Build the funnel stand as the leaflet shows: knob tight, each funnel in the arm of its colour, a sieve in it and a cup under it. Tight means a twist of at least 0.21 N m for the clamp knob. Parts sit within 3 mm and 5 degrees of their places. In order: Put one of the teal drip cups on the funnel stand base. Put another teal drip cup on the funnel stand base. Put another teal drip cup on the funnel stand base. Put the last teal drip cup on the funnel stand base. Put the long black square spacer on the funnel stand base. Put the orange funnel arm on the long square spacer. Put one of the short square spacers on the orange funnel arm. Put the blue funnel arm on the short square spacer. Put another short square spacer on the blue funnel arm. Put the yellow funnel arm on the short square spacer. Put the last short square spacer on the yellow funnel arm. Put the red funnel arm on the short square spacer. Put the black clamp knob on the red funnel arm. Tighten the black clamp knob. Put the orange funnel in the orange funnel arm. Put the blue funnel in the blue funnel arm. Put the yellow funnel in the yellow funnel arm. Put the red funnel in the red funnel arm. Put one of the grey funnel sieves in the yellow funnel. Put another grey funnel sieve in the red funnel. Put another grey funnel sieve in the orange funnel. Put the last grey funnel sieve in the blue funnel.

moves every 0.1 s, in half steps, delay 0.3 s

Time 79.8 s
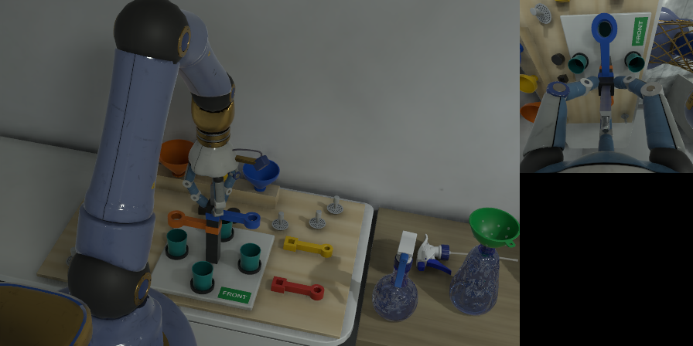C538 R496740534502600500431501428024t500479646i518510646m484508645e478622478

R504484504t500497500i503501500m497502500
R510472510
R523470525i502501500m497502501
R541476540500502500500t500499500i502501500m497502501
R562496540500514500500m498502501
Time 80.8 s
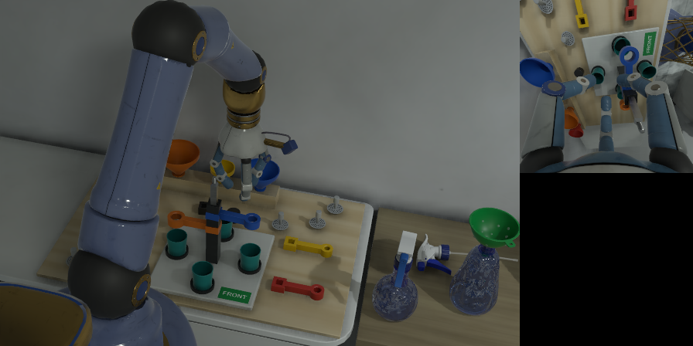C538 R514737544501600499419500442036t500474646i523513646m478513647e485627484

R606574502502572498500
R602578502502570498500
R590580501502558498500
R576576501502544498500
R550562500502526498500e529552523
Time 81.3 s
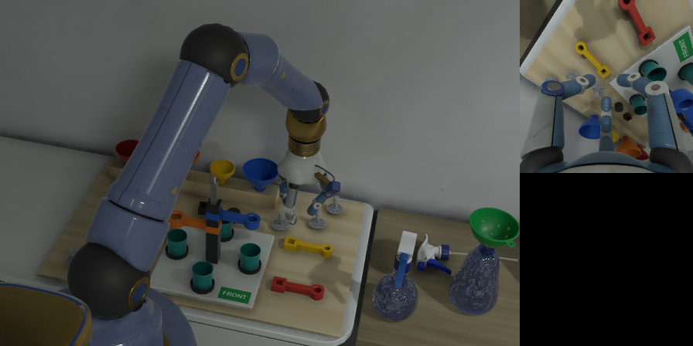C538 R539753545500600499400500494037t500473646i523513646m477513647e497639494

R530544499e515534515
R510524500502502498500
hold
R500500500
hold
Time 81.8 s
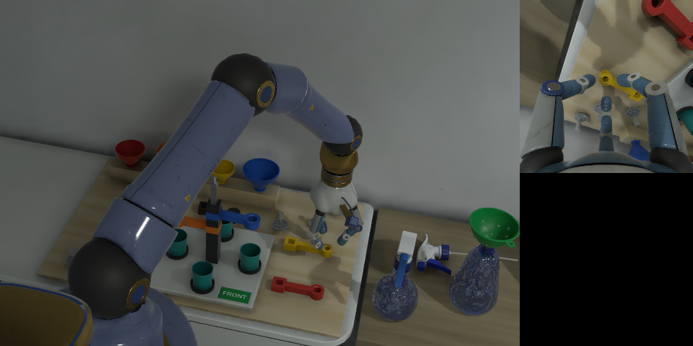C538 R554769545500600499402500521037t500473646i523513646m477513647e508656502

R500500500
R500512500
R500524500502500500500
R500530502
R500528500
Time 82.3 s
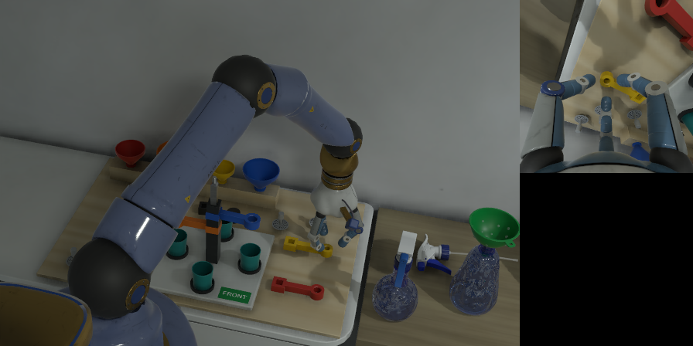C538 R554770545500600500402500521037t500473646i523513646m477513647e508656502

R500516500
hold
hold
Rt500502500i498499500m502499500
Rt500507500i493496500m507496500
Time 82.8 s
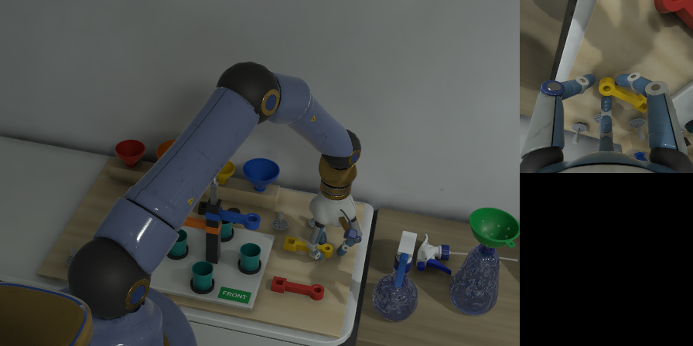C538 R554776545500600500402500521037t500473646i523513646m477513647e510659503

Rt500511500i490495500m510494500
Rt500511500i490495500m510494500
Rt500502499i496498498m505497498
Rt500508495i487492492m513492492
Rt500516490i478487485m522487484
